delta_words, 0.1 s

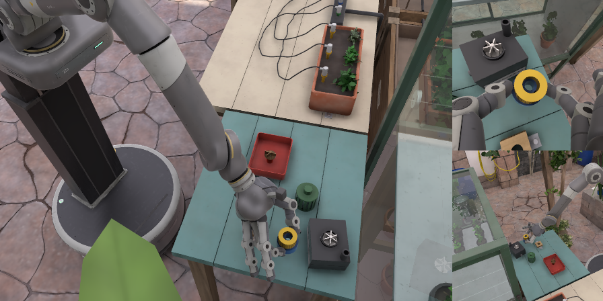R 106 867 378, 55 70 -46, -61 -5 -79, 44, tips 0 -34 175, 30 106 171, 0 33 178, -30 106 171. Camera 947, -4 80 60, 100 5 0

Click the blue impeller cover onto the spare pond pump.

R right 37 up 29 away 3 ccw 2 close 15t500532488i500494503m500451477r500493504
